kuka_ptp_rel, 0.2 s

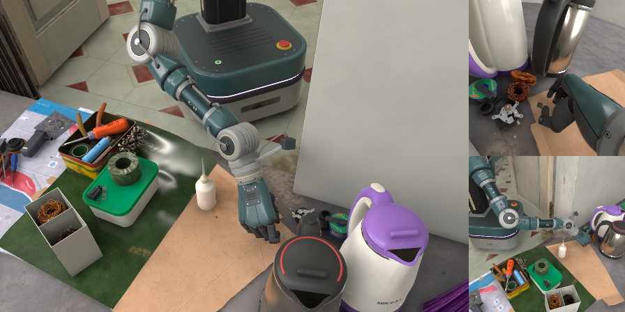R joints 31 27 -40 65 20 -38 64, 665 -188 25, 19 35 -92, 90 -44 1, 10, tips 17 29 106, 17 65 108, 6 43 74, -10 40 66, -21 39 60. Torso joints 164. Camera 1061 -455 785, -62 26 -74, 40 92 -1

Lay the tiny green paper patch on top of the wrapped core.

PTP_REL {A1 0.64, A2 -1.64, A3 -0.25, A4 -2.93, A5 -0.62, A6 1.47, A7 -0.24}
GRIP(10.2)
